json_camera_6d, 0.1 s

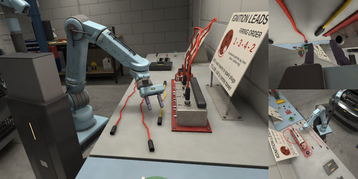R 70 73 749, 25 90 -35, 96 -18 22, 41. Base. Camera 409, -9 -93 -37
{"arm": {"position": [0.070, 0.073, 0.749], "rotation": [-0.137, 0.392, 0.910, 0.959, -0.176, 0.220], "gripper": 0.041}, "base": [0.000, 0.000, 0.000]}

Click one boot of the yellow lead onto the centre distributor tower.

{"arm": {"position": [0.082, 0.102, 0.746], "rotation": [-0.137, 0.390, 0.910, 0.960, -0.175, 0.220], "gripper": 0.041}, "base": [0.000, 0.000, 0.000]}
